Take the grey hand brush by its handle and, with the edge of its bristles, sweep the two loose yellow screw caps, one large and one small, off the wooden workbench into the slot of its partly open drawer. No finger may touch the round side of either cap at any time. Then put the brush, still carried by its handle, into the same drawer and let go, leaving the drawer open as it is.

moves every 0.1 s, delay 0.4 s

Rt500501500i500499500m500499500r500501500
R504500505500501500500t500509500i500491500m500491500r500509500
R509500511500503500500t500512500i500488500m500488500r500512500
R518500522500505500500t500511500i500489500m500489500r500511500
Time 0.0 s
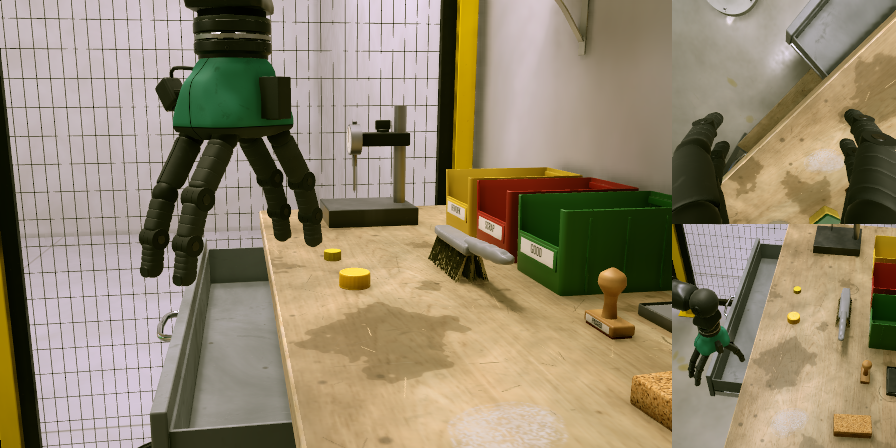C512 R480529375500600500559500581126t518426647i518574647m482574647r482426647e455468378

R527500532500508500500t500508499i500490499m500490499r500510499
R533500539500510500500t500506500i500489500m500489500r500511500
R534500541500510500500t500505500i500489500m500489500r500511500
R533500541500510500500t500506500i500488500m500488500r500512500
R533500540501510500500t500507500i500489500m500489500r500511500
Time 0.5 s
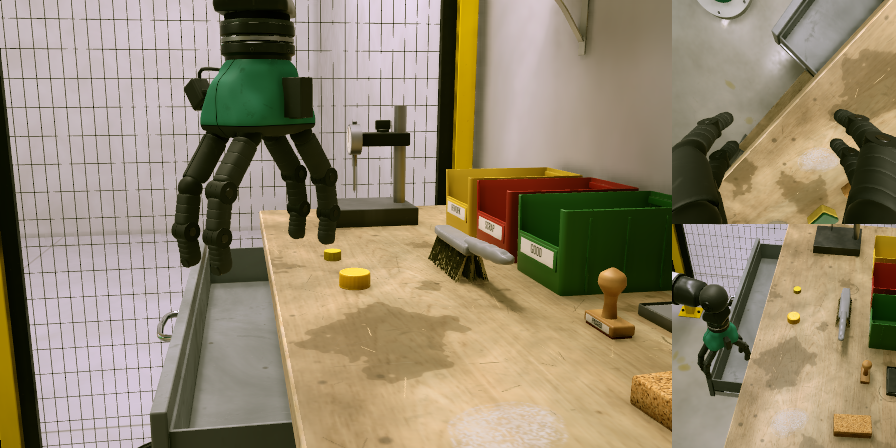C512 R486529383500600500564500577107t518438647i518561647m482561647r482439647e460468383

R534500540501510500500t500508500i500489500m500489500r500511500
R534500541500510499500t500508500i500488500m500488500r500512500
R534500541500510499500t500509500i500495500m500495500r500505500
R533500540500511500500t500509500i500495500m500495500r500505500
R533500541501511500500t500509500i500497500m500497500r500503500
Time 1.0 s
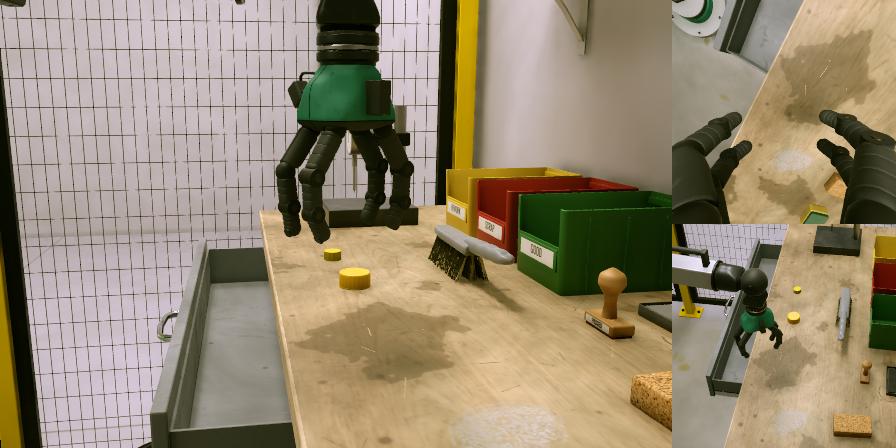C512 R504529405499600500578501563080t518448647i518545647m482545647r482455647e478468402

R534500541501510500500t500501500
R534500540500510500500t500509499i500483497m500483497r500517497
R534500540500510499500t500504500i500499500m500499500r500501500
R533500541500510499500t500511498i500488497m500488497r500512497
R533500541500510500500t500501500i500507501m500507501r500493501
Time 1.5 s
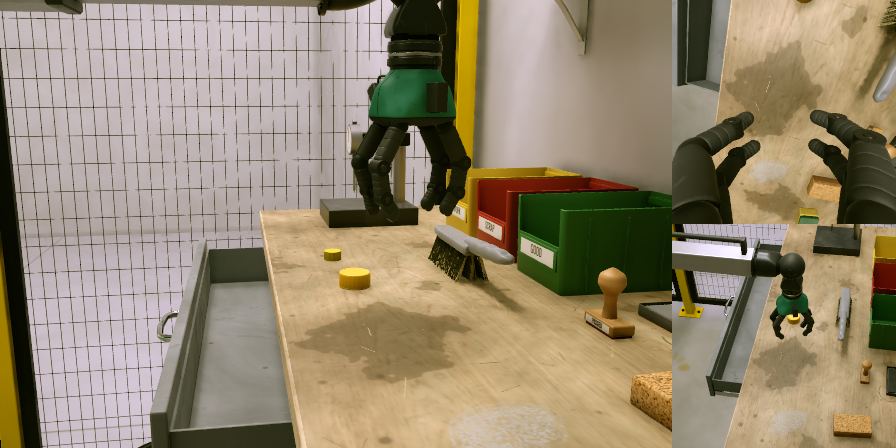C512 R523529429499600500589500546058t518461647i518536647m482536647r482464647e497468423

R534500540500510500500
R533500540501510500500t500497501
R527500533501508500500
R519500523500505499500
R510500512500503499500
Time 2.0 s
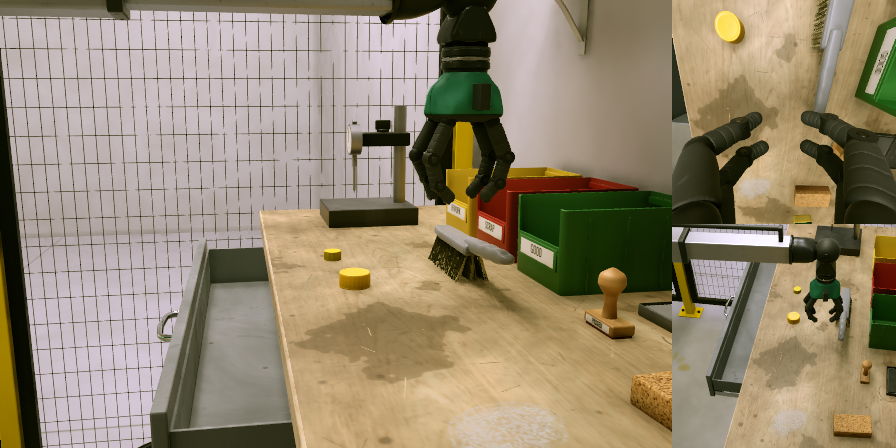C512 R542529452499600499596501527043t518469646i518528646m482528646r482472646e516468444

R503500504
hold
R500500500
hold
R500502500
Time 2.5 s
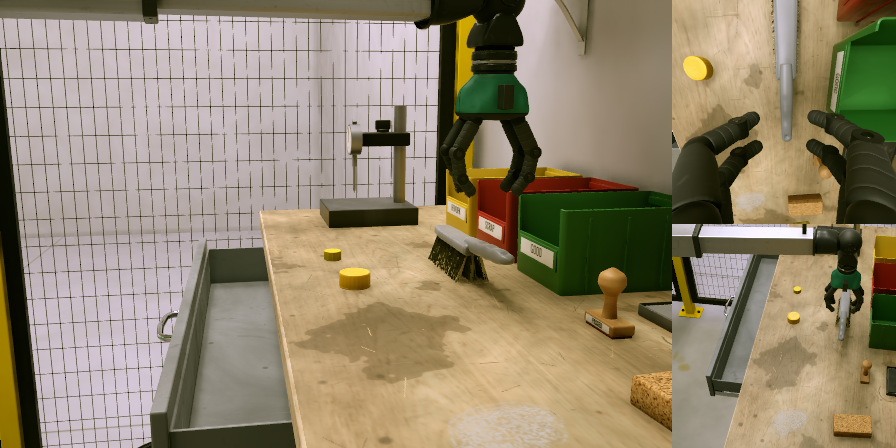C512 R553529465500600500599500516051t518467646i518534647m482534647r482466647e529468459

R500508500e500508499
R500517500e501516499
R500524500e501521499
R500528500e501522500
R500528500e501521500
R500528500e501521500
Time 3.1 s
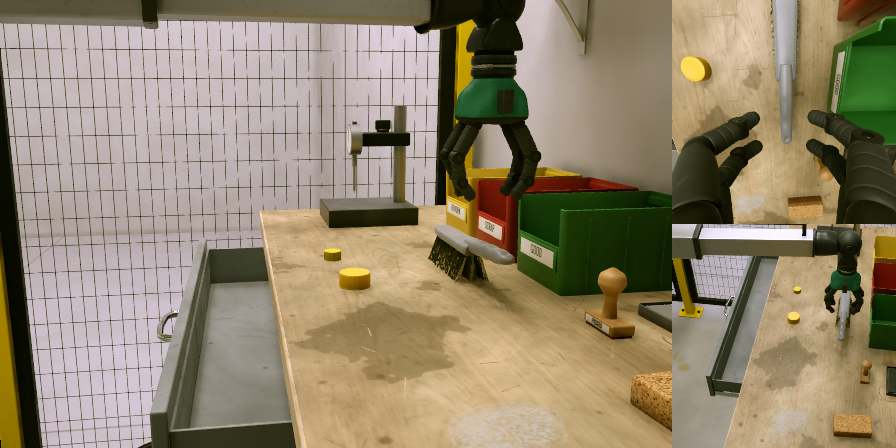C512 R553532465500600500599500516051t518467646i518534647m482534647r482466647e529469459

R500528500e501521500
R500528500e501521500
R500525500e501521500
R500518500e501518500
hold
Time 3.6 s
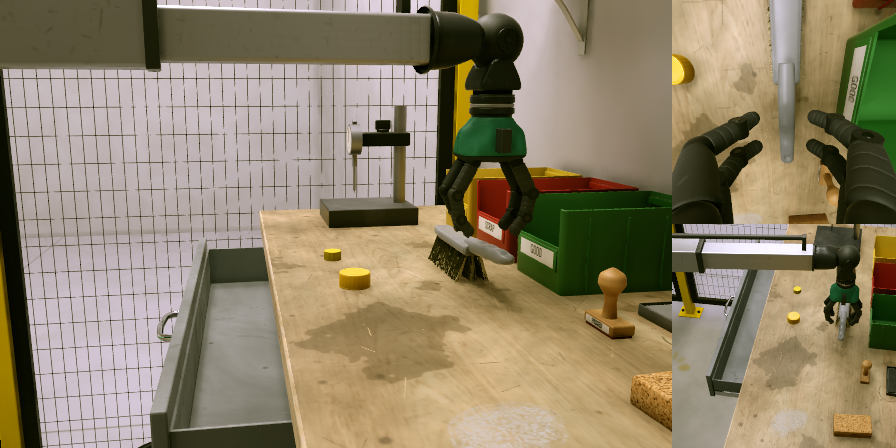C512 R553545465500600500599500516051t518467646i518534647m482534647r482466647e529482459

hold
hold
hold
R502500500500501500500t500501500i500498500m500498500r500502500
R504500500500502500500t500505500i500495500m500495500r500505500
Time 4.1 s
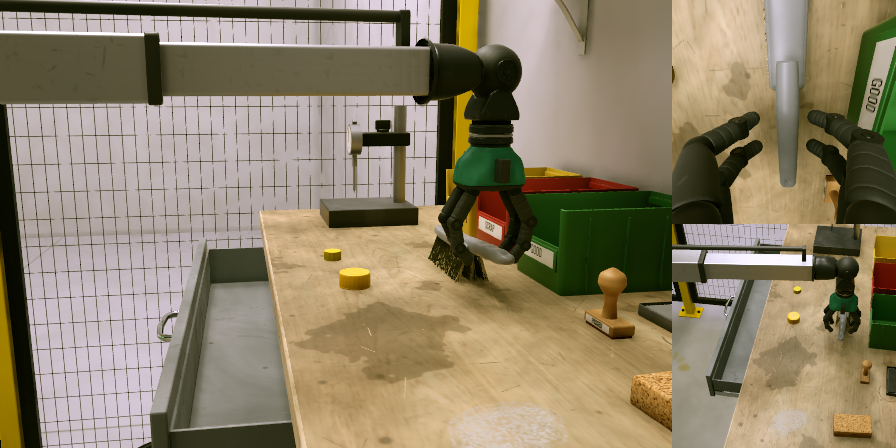C512 R553553465500600500599500516051t518467646i518534647m482534647r482466647e529492459

hold
Rt500505500i500495500m500495500r500505500
Rt500505500i500495500m500495500r500505500
Rt500505500i500495500m500495500r500505500
Rt500505500i500495500m500495500r500505500
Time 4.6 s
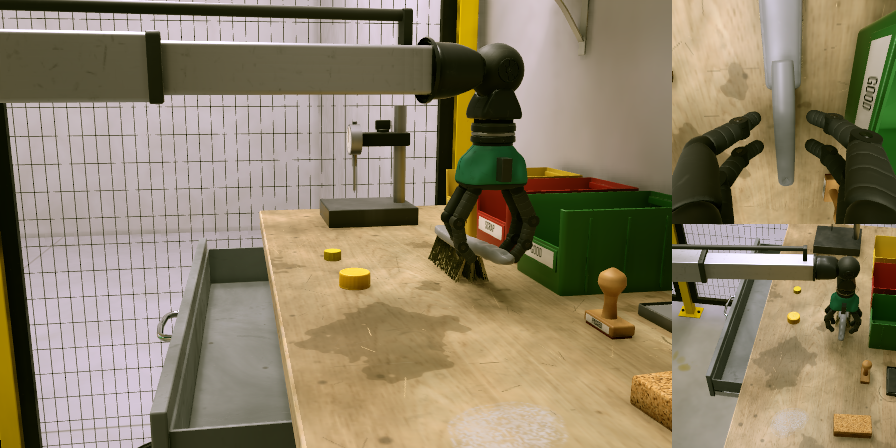C512 R554553465500600500599500515046t518469647i518531647m482531647r482469647e529491459

Rt500505500i500495500m500495500r500505500
Rt500505500i500495500m500495500r500505500
Rt500505500i500495500m500495500r500505500
Rt500505500i500495500m500495500r500505500
Rt500505500i500495500m500495500r500505500
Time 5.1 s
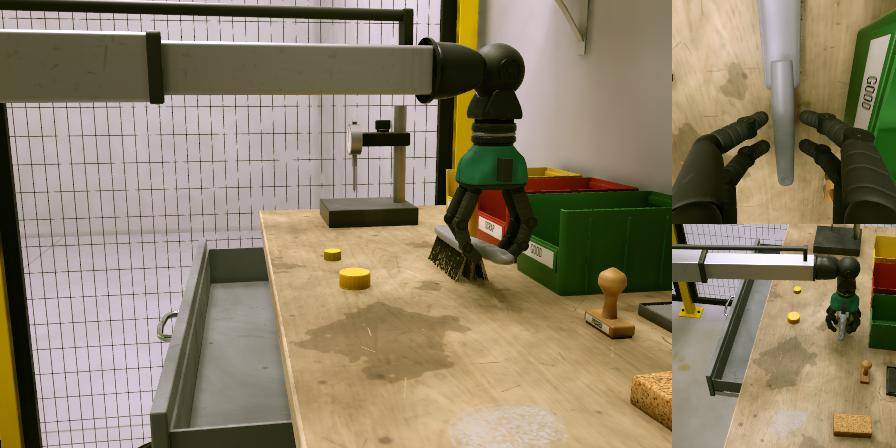C512 R554553465500600500599500515031t518477647i518524647m482524647r482476647e530491459

Rt500505500i500495500m500495500r500505500
Rt500499500i500499500m500500499r500505500
Rt500507497i500490496m500490496r500509496
Rt500519491i500473487m500473487r500525487
Rt500530484i500460476m500459476r500539476
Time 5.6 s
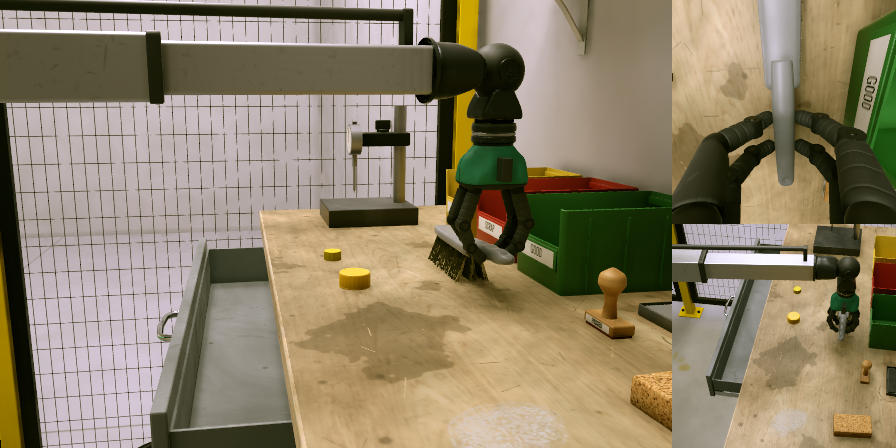C512 R554553465500600500599500515019t518483647i518518647m482518647r482483647e530491459

Rt500531482i500457472m500457472r500541473
Rm500458473
R500497500e501497500
R500492500e501493500
R500492500e501492500
R500496500
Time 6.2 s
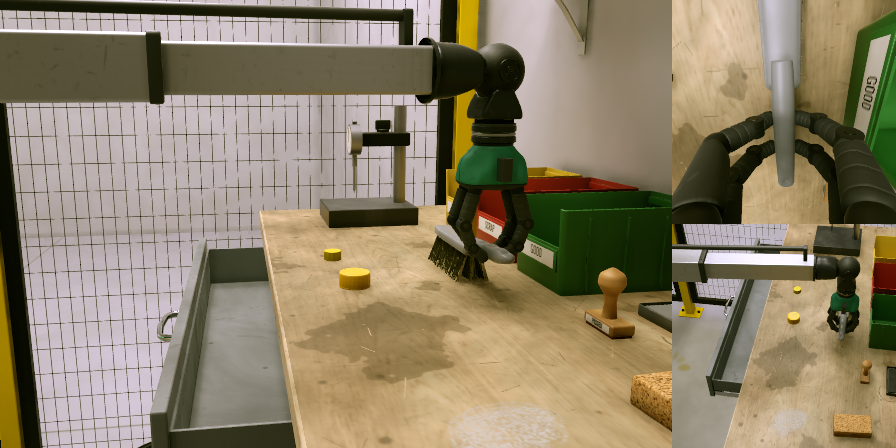C512 R554553465500600500599500515015t518485646i518516646m482516646r482485646e530491459

R500499500
hold
hold
hold
R494500496502503500500
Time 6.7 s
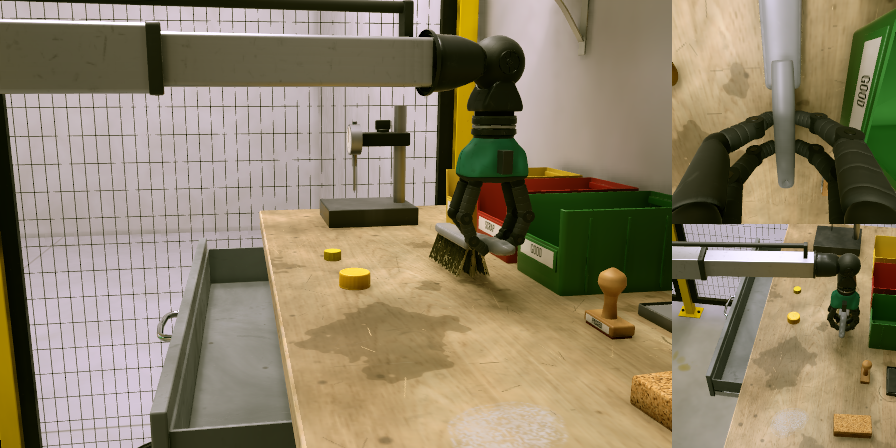C512 R554550465500600499599500515015t518485646i518516646m482516646r482485645e530489459

R486499491502507500500
R476499486501512500500
R469500483501516501500
R466500481501517501500
R465500482501518500500
R464499484501518500500
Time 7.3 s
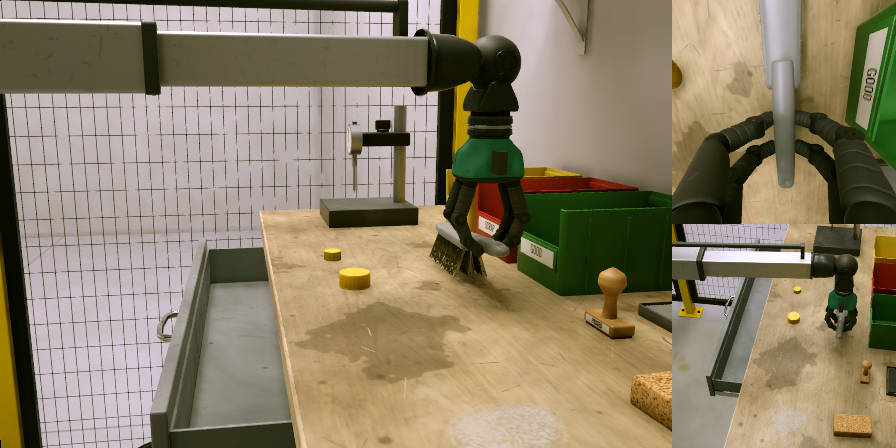C512 R551550463500600500600500509015t518485646i518516646m482516646r482485645e527489457

R464499485501518500500
R465500487500518500500
R465500490500517500500
R465500494501517500500
R464500497501518500500
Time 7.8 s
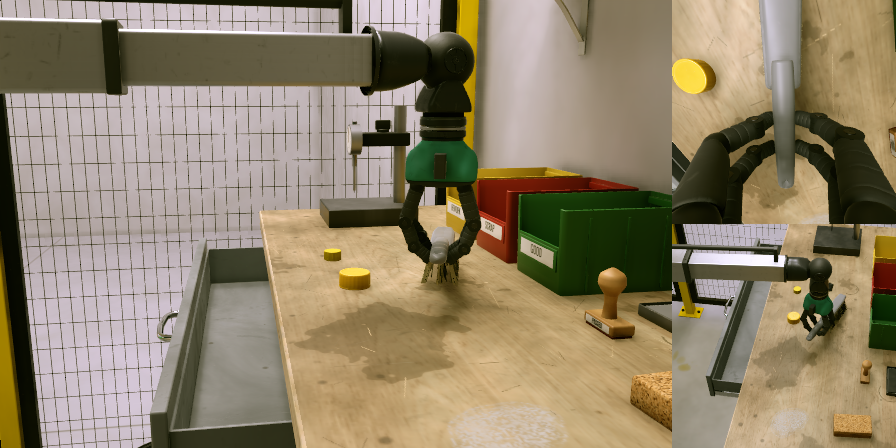C512 R532550454500600500597500477015t518485646i518516646m482516646r482485645e508489447

R464500503501516500500
R465500510501513500500
R468500517501508500500
R472500522
R474500524
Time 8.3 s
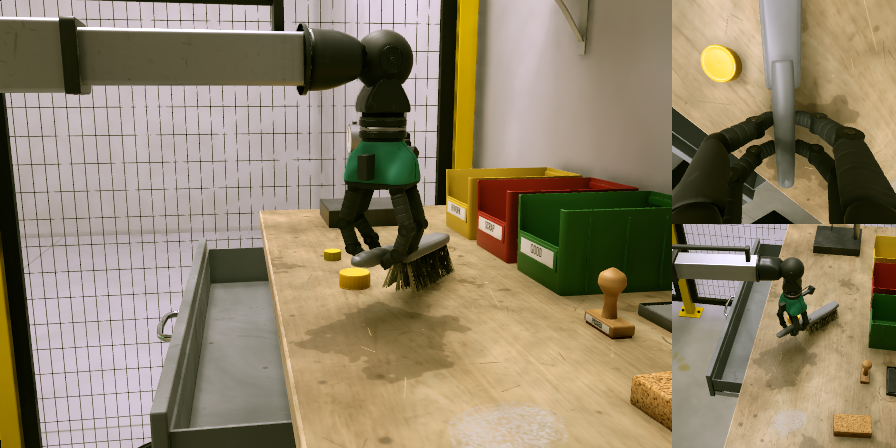C512 R513550449500600500583500445015t518485646i518516646m482516646r482485645e488489442

R473500524
R473500523
R474500523
R474500523
R474500524
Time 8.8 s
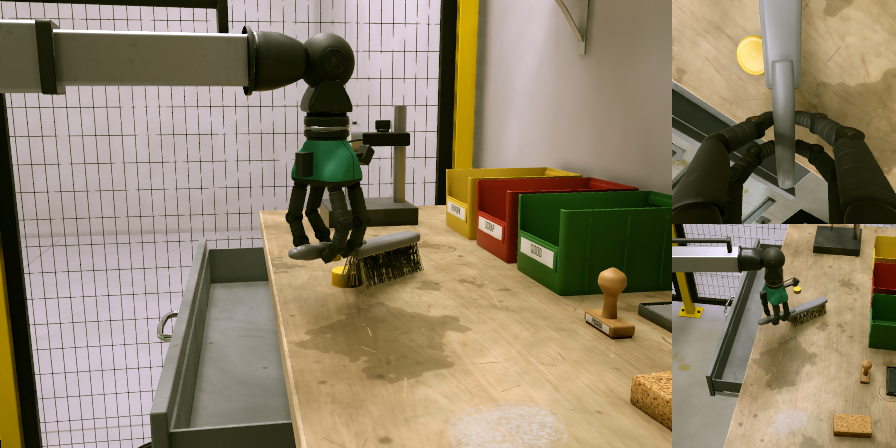C512 R495550458500600501575501434015t518485646i518516646m482516646r482485645e472489450

R475500522501498499500
R478500519501496500500
R483500514500491500500
R489500509500486499500
R490500506501484499500
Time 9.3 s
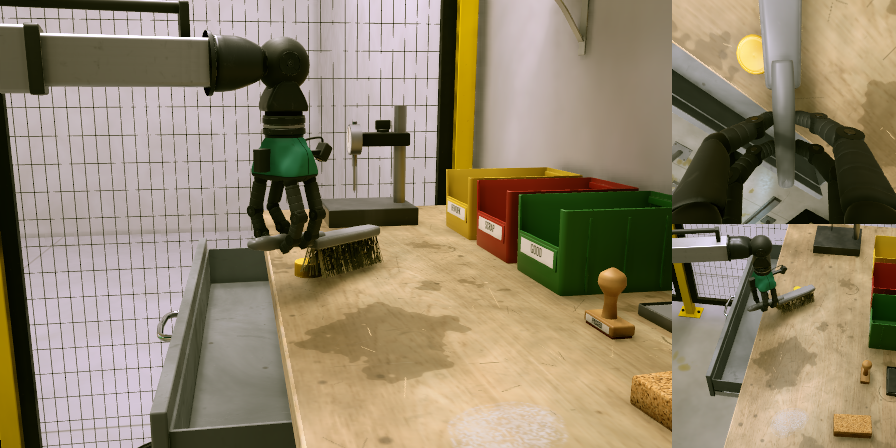C512 R480550471500600500576500435015t518485646i518516646m482516646r482485645e457489461

R490500506501484500500
R489500506501484500500
R489500505501484500500
R489500503501484499500
R490500502501485499500
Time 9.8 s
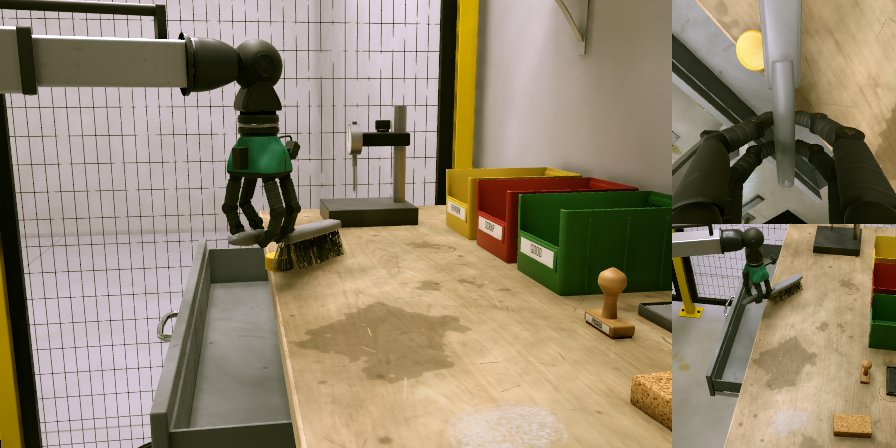C512 R471550478500600500587500451015t518485646i518516646m482516646r482485645e449489467

R491500502501488500500
R494500501501491500500
R497500500
R499500500
hold
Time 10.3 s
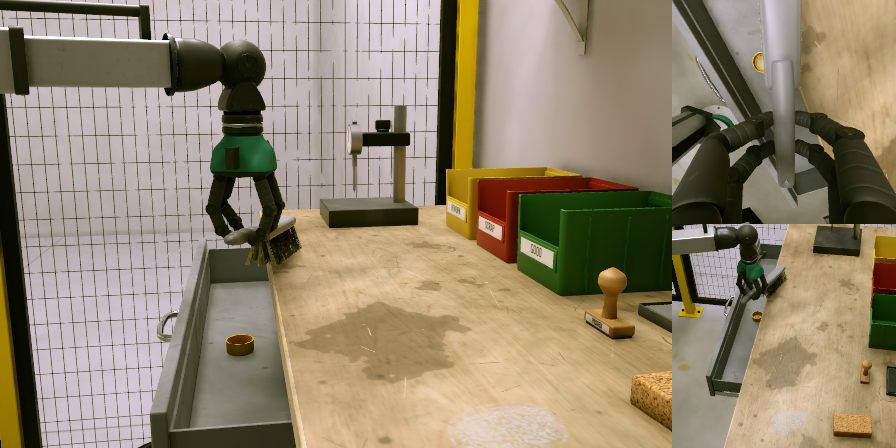C512 R465550480500600500598500480015t518485646i518516646m482516646r482485645e443489469

hold
hold
R500500494501498500500
R500500487501496500500
R499500476501494500500i500457471m500458474r500540475
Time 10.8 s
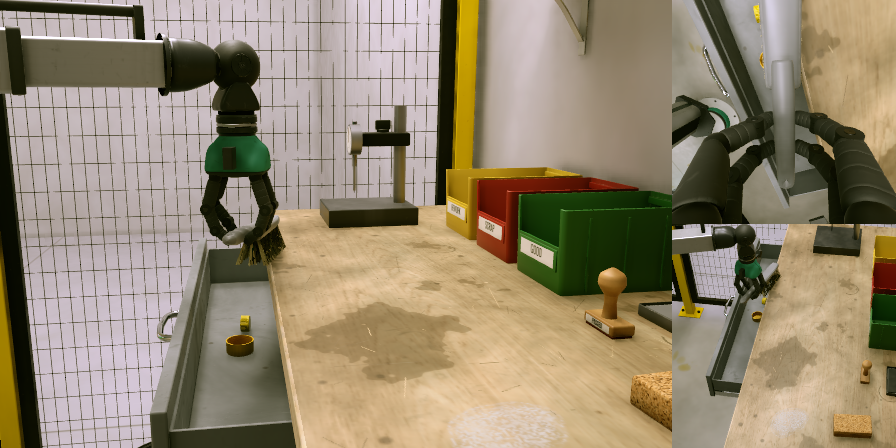C512 R464550481500600500599500487015t518485646i518516646m482516646r482485645e441489469

R500500466500492500500
R500500458500490500500
R501500455501490500500
R501500454501491500500
R502500455501492500500
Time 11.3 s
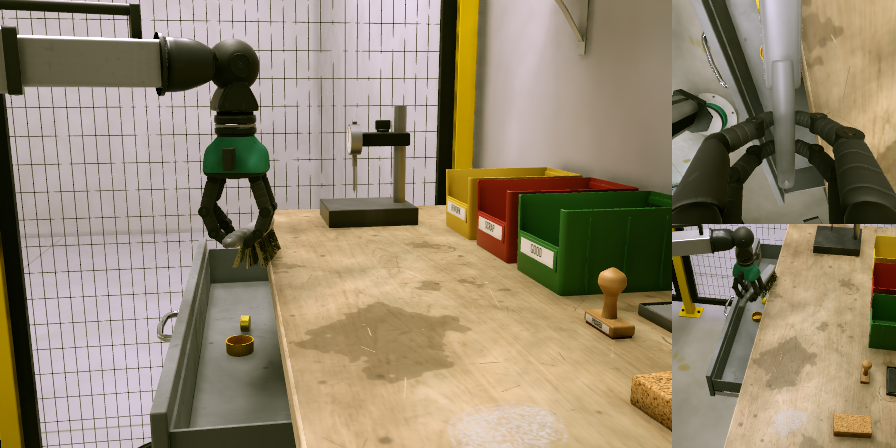C512 R464550475500600500600500493015t518485646i518516646m482516646r482485645e441489464

R503500458500493500500
R503500462500495500500
R502500473
R502500484501499500500
R501500493
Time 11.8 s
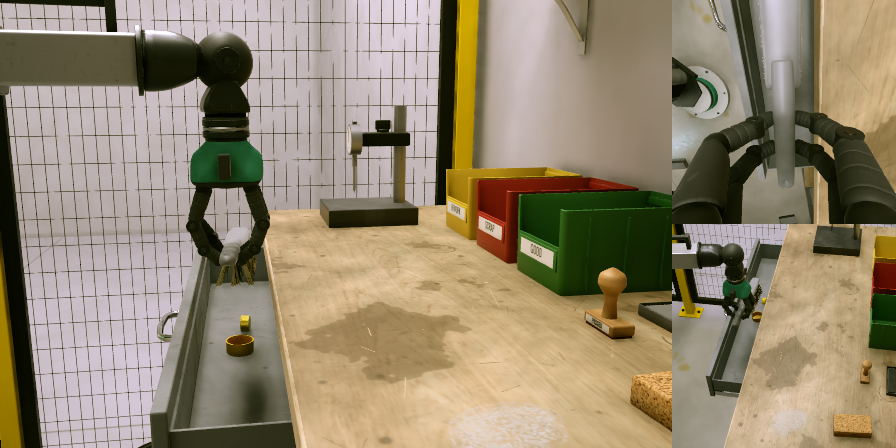C512 R465550450500600501599500511015t518485646i518516646m482516646r482485645e441489442

hold
R500500500500500500500
hold
hold
R500503500e500504500
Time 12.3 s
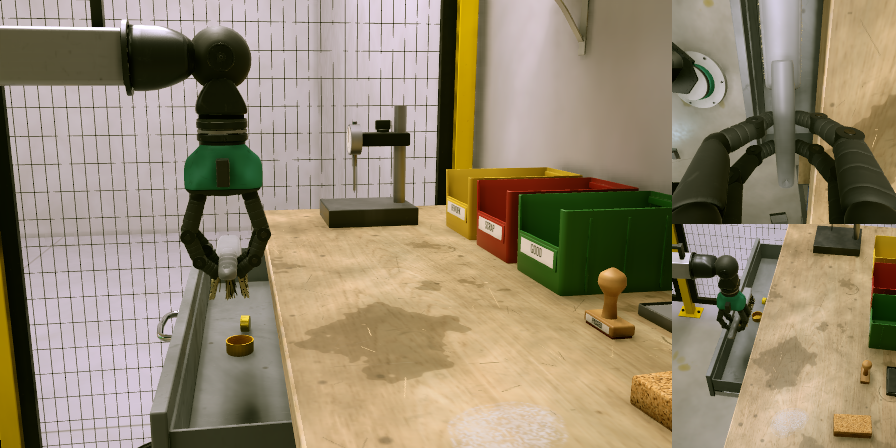C512 R466550437500600501599500516015t518485646i518516646m482516646r482485645e442489431

R500509500e500510500
R500516500e500516499
R500521500e500520499
R499525500e500522499
R499527500e500522499
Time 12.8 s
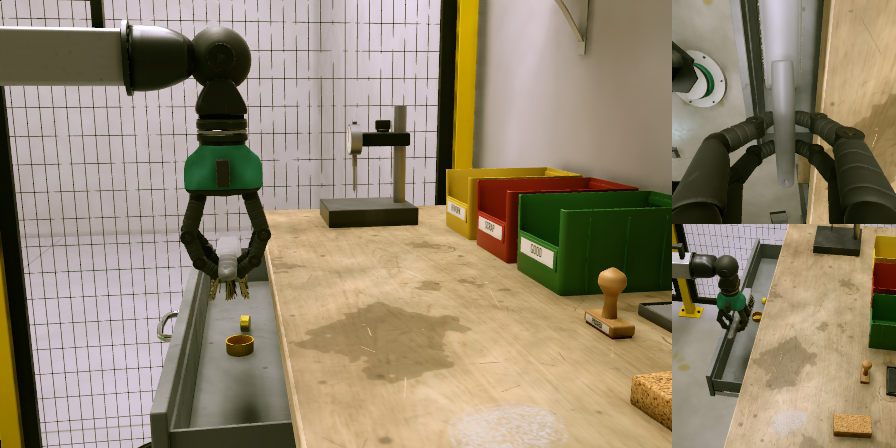C512 R466550437500600500599500516015t518485646i518516646m482516646r482485645e442489431

R500527500e500521500
R500527500e501521499
R500527500e500521499
R500527500e500521499
R500527500e500521499
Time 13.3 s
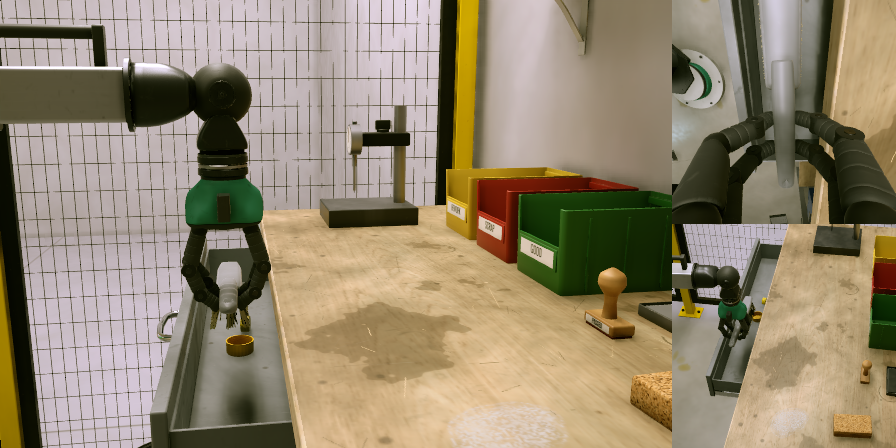C512 R466561437500600500599500516015t518485646i518516646m482516646r482485645e442500431

R500527500e500521499
R500527500e500521499
R500527500e500521499
R500527500e500521499
R500526500e500521499
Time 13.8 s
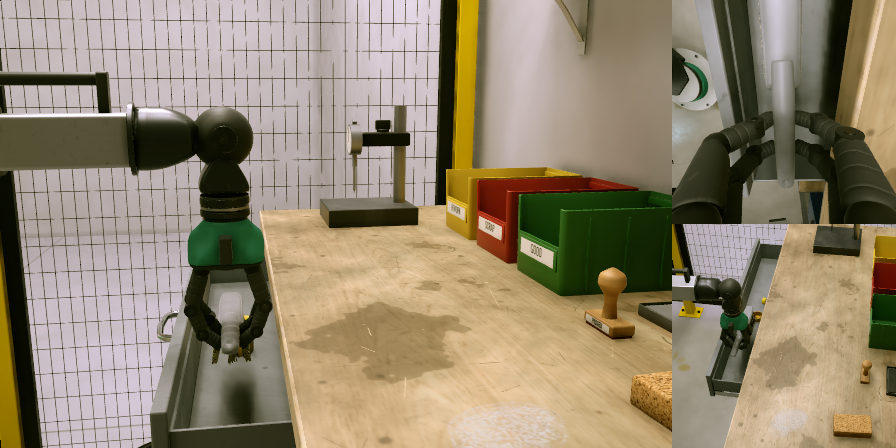C512 R466574437500600500599500516015t518485646i518516646m482516646r482485645e442512431

R500523500e500521499
R500517500e500518499
R500509500e500510499
hold
hold
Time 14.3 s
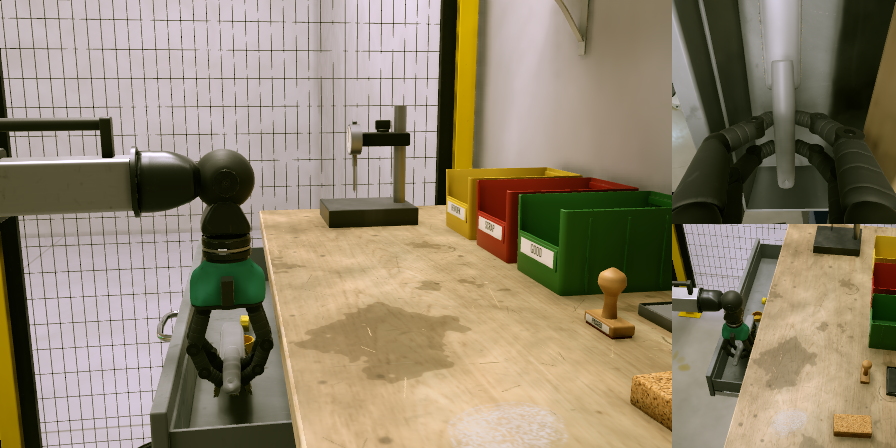C512 R466586437500600500599500516015t518485646i518516646m482516646r482485645e442525431

hold
hold
Rt500516493i500475488m500477490r500522490
Rt500500499i500499500m500499500r500501500
Rt500498500i500501500m500501500r500499500
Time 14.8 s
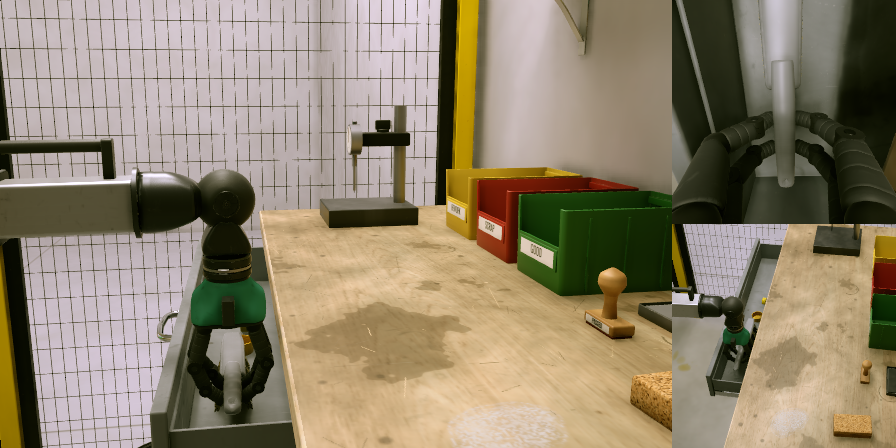C512 R466591437500600500599500516015t518485646i518516646m482516646r482485645e442530431

Rt500498500i500503500m500502500r500498500
Rt500497500i500503500m500503500r500497500
Rt500495500i500505500m500505500r500494500
Rt500494500i500505500m500506500r500493500
Rm500504500r500495500
hold
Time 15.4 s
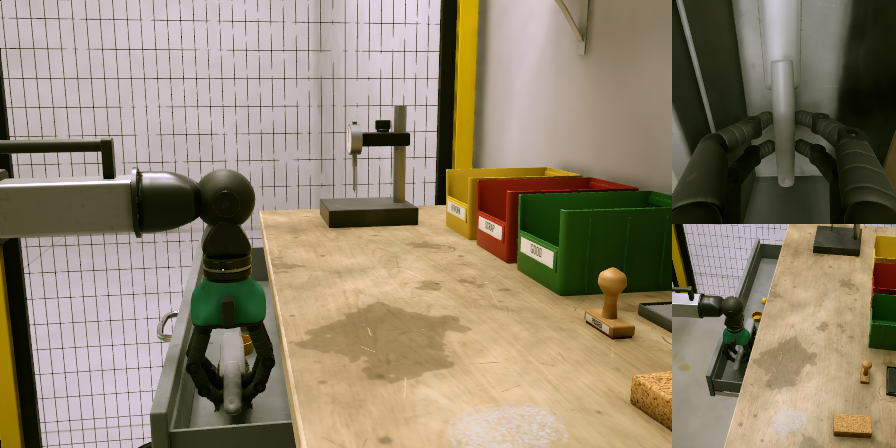C512 R466591437500600500599500516021t518482646i518519646m482519646r482482646e442530431

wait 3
R500499500
R500494500e500494501
R500487500e500488501
R500481500e500482501
R500476500e500479501
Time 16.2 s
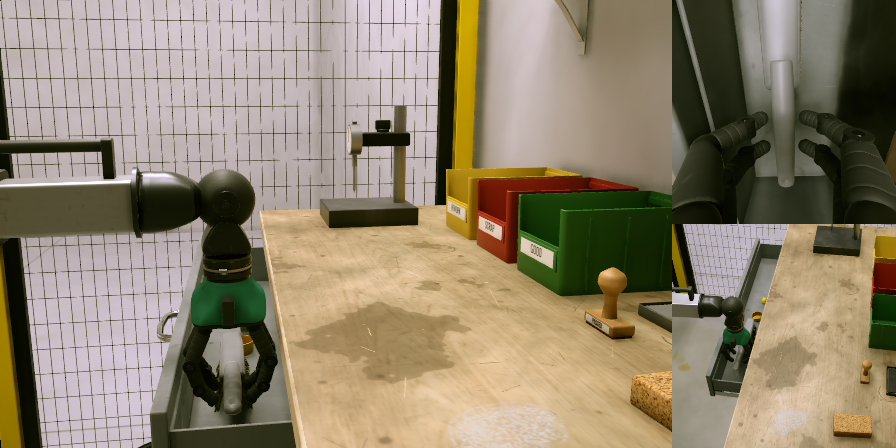C512 R466591437500600501599500516032t518476646i518524646m482524646r482476646e442530431

R500472500e500478501
R500472499e499479500
R500471499e500479500
R500472500e499479501
R500472500e500479501
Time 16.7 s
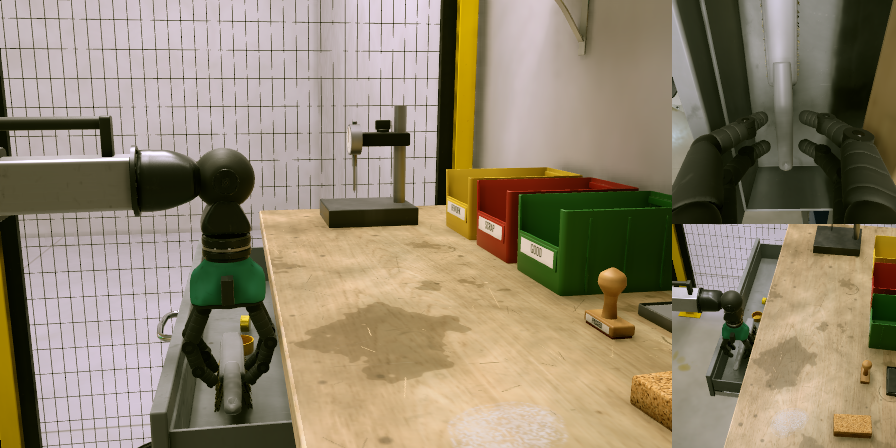C512 R466584437500600501599500516032t518476646i518524646m482524646r482476646e442522431

R500472500e500479501
R500472500e500479501
R500473500e500479501
R500472500e500479501
R500473500e500479501
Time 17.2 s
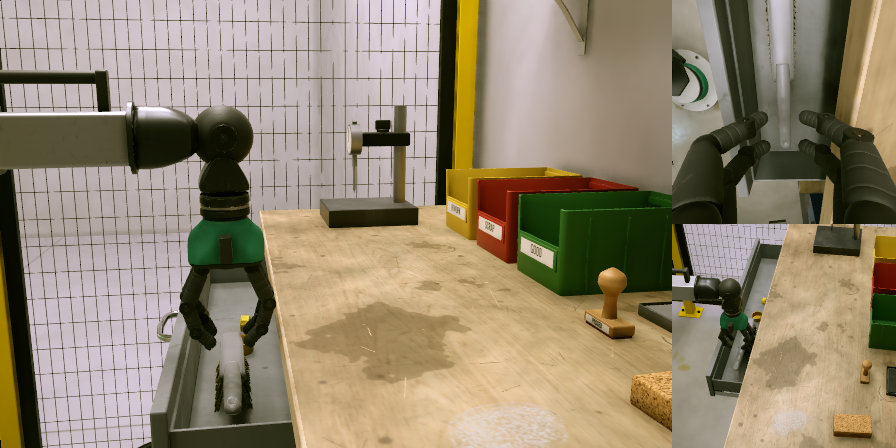C512 R466571437500600501599500516032t518476646i518524646m482524646r482476646e442510431

R500476500e500479501
R500482500e500482501
R500491500e500491501
hold
hold
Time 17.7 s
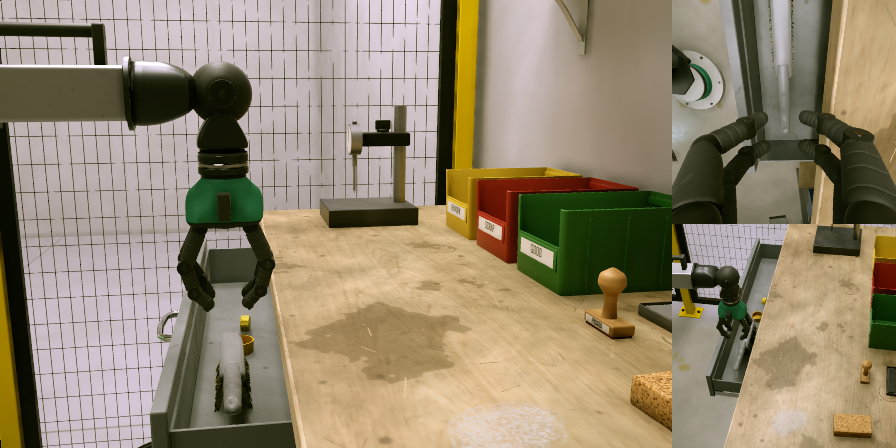C512 R466559437500600501599500516032t518476646i518524646m482524646r482476646e442497431

hold
hold
hold
hold
hold
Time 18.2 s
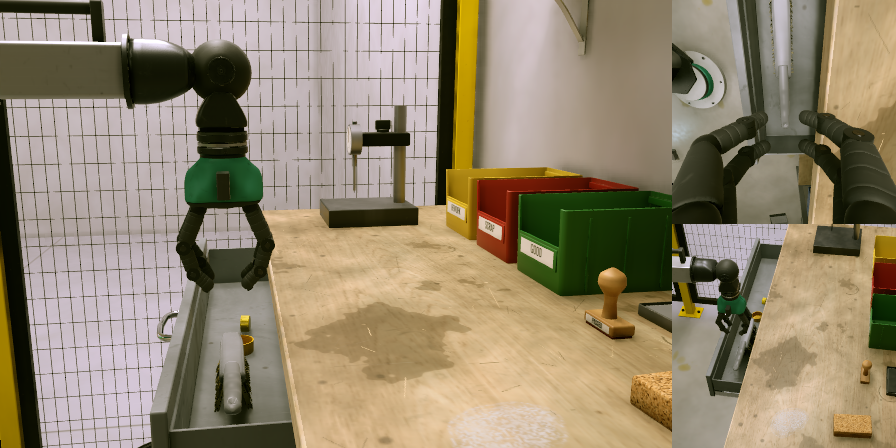C512 R466554437500600501599500516032t518476646i518524646m482524646r482476646e442492431

hold
hold
hold
hold
hold
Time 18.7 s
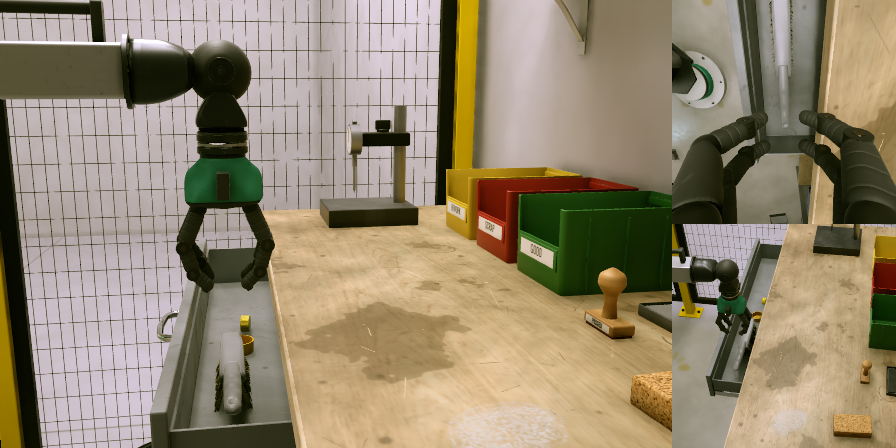C512 R466554437500600501599500516032t518476646i518524646m482524646r482476646e442492431

hold
hold
hold
hold
hold
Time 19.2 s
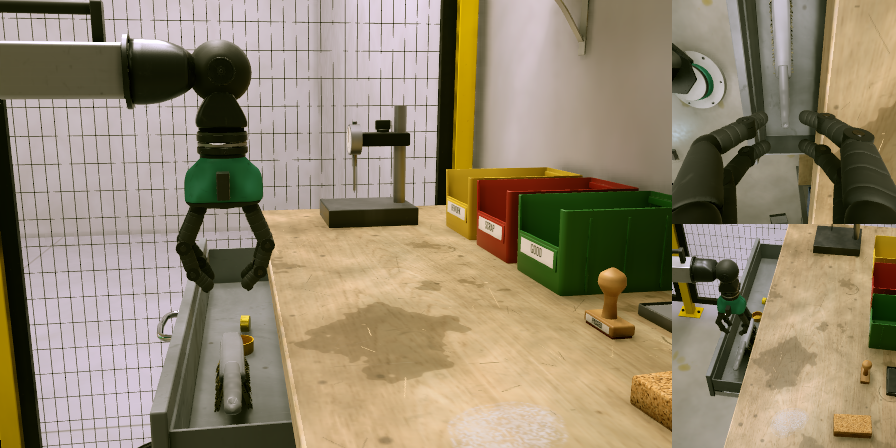C512 R466554437500600501599500516032t518476646i518524646m482524646r482476646e442492431

done
